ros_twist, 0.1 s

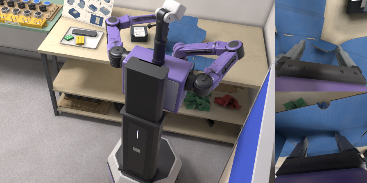R 450 -7 760, 43 10 -90, -24 97 0, 84. L 557 168 820, 9 3 -100, 97 24 10, 94. Base. Camera -1126 -387 2081, 65 27 -71, 42 -90 4

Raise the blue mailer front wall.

right_twist: {linear: {x: 0.000, y: 0.000, z: 0.000}, angular: {x: 0.00, y: 0.00, z: 0.00}}
right_gripper: {position: 0.084}
left_twist: {linear: {x: -0.066, y: -0.034, z: 0.042}, angular: {x: -0.06, y: 0.28, z: 0.27}}
left_gripper: {position: 0.094}
cmd_vel: {linear: {x: 0.000, y: 0.000}, angular: {z: 0.00}}
